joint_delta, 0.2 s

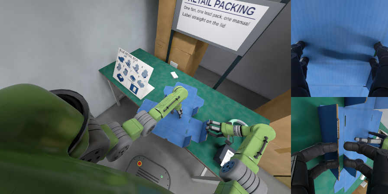R joints 27 0 61 24 87 -130 -66, 498 -232 81, 1 69 -72, 0 72 69, 9, tips 18 -10 128, 18 15 130, -18 15 130, -18 -9 128. L joints -20 19 28 43 36 -110 -35, 558 19 14, 1 0 -100, 1 100 0, 126, tips 18 76 146, 18 -75 146, -18 -75 146, -18 75 146. Torso joints 756. Base. Camera 94 32 793, 52 26 -81, 44 -90 0

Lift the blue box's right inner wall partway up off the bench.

R491497488501505516493508t500492504i500500500m500500500r500491505 L498504485493492519495494t501491503i500501501m500502501r500493503 T499 B500500500
